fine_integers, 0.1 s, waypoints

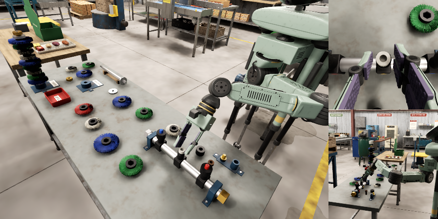R 821 125 118, 62 13 -77, 21 -98 0, 34. Base. Camera 1126 441 617, -44 -66 -61, -85 52 5
82083,12515,11817,-28764,-3065,-10329,3371,0,0,0

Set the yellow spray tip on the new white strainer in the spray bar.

82083,12515,14817,-28764,-3057,-10332,3371,0,0,0
